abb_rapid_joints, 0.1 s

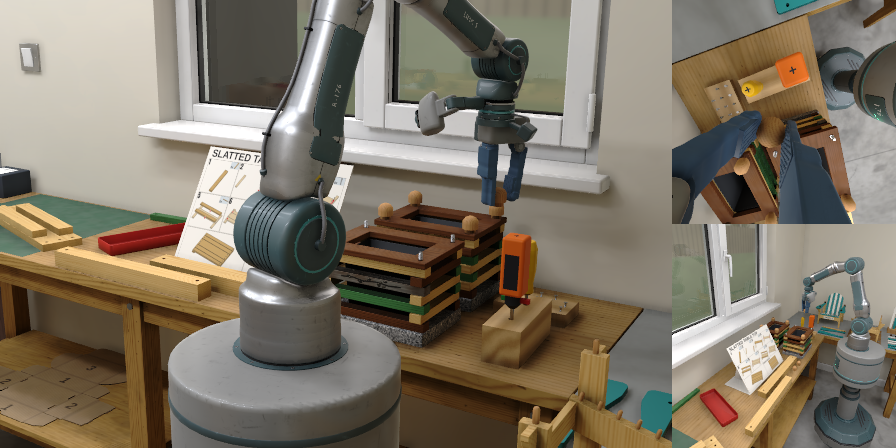R joints 35 13 107 0 60 -71, 418 -273 279, -1 1 -100, -58 82 1, 29. Torso joints 133. Base. Camera -1130 -325 647, 94 21 -27, 22 -98 0
MoveAbsJ [35.3,13.3,107.3,0.4,59.9,-70.8], vmax, fine, tool0;
g_MoveTo 29.4;
Set_torso [133.1];
Set_base [0.0,0.0,0.0];

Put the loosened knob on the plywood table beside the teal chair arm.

MoveAbsJ [37.9,12.4,108.2,0.2,59.6,-50.2], vmax, fine, tool0;
g_MoveTo 18.5;
